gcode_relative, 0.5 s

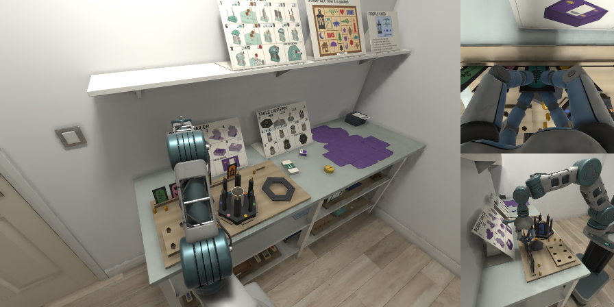R 645 -175 126, 0 0 -100, -84 -54 0, 25, tips 0 -22 157, 22 0 158, 0 22 157, -22 0 158. Base. Camera 8 107 752, 63 -52 -58, -64 -77 0

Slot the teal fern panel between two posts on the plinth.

G91 G1 X0.0 Y0.0 Z0.0 A0.0 B0.0 C0.0 S11.8
M100 (thumb) 0.0 8.8 0.1
M100 (index) -10.0 0.0 0.1
M100 (middle) 0.0 -7.8 0.1
M100 (ring) 8.8 0.0 0.1
